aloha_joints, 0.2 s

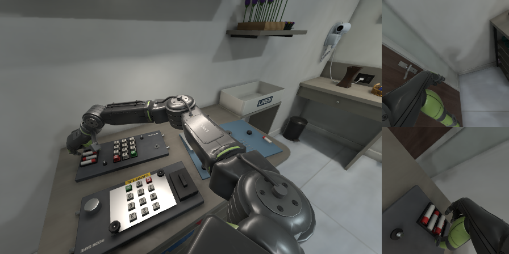R joints 94 32 -100 67 91 -41 -28, 681 -162 45, 34 -21 -92, 53 85 0, 38, tips 15 10 124, 15 83 125, 6 43 73, -10 41 62, -22 39 58. L joints 19 86 20 110 87 -93 19, 386 445 226, 0 0 -100, -100 0 0, 96, tips 15 12 123, 21 -106 124, 4 -106 125, -13 -107 122, -28 -104 102. Torso joints 290. Base. Head -54 35. Camera 73 -70 476, 48 -66 -58, -81 -58 0
[0.323, 1.506, 0.353, 1.928, 1.524, -1.621, 0.336, 1.00, 0.015, 0.012, 0.123, 0.021, -0.106, 0.124, 0.004, -0.106, 0.125, -0.013, -0.107, 0.122, -0.028, -0.104, 0.102, 1.632, 0.554, -1.748, 1.175, 1.583, -0.708, -0.491, 0.39, 0.015, 0.010, 0.124, 0.015, 0.083, 0.125, 0.006, 0.043, 0.073, -0.010, 0.041, 0.062, -0.022, 0.039, 0.058, 0.290, 0.000, 0.000, 0.000, -0.948, 0.614]

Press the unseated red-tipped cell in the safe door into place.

[0.323, 1.501, 0.355, 1.930, 1.520, -1.624, 0.336, 1.00, 0.015, 0.012, 0.123, 0.021, -0.106, 0.124, 0.004, -0.106, 0.125, -0.013, -0.107, 0.122, -0.028, -0.104, 0.102, 1.656, 0.595, -1.755, 1.219, 1.593, -0.718, -0.491, 0.40, 0.015, 0.010, 0.124, 0.016, 0.084, 0.125, 0.006, 0.043, 0.073, -0.010, 0.041, 0.064, -0.022, 0.039, 0.059, 0.291, 0.000, 0.000, 0.000, -0.947, 0.614]
